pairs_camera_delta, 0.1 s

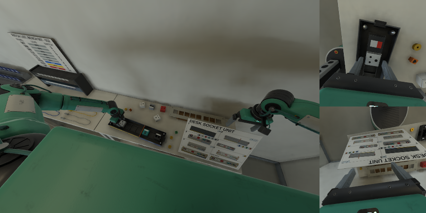R 418 103 552, 0 57 82, -97 -20 14, 110. L -317 126 879, 1 58 82, 35 -77 54, 58. Base. Head 14 55. Camera 856, 0 -57 -82

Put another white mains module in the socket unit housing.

R: position x=+0 y=+0 z=-1 | L: position x=+10 y=-31 z=-19 rotation rx=+0.0 ry=-4.6 rz=-6.6 grip=+8 | base forward=+0 left=+0 turn_left=+0.0
